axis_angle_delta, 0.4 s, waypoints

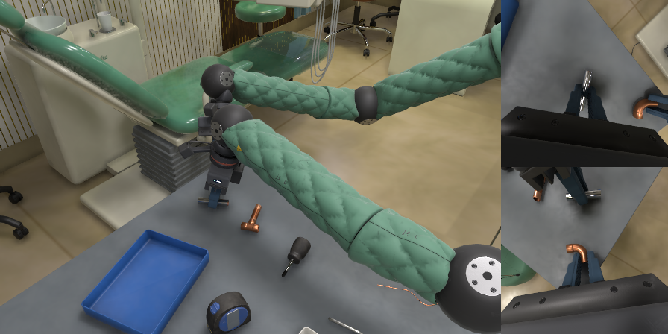R 865 -358 16, 10 57 -82, 98 -18 0, 14. L 907 -232 15, 24 -9 -97, -36 -93 0, 14. Camera 968 490 663, -16 -77 -61, -98 22 -2

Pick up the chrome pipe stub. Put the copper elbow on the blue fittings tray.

right position: 0.1 0.1 1.3; rotation: -0.48 -0.52 -0.71 0.1; gripper: 0.0
left position: 0.0 0.0 1.4; rotation: -0.99 -0.16 0.01 0.3; gripper: 0.0
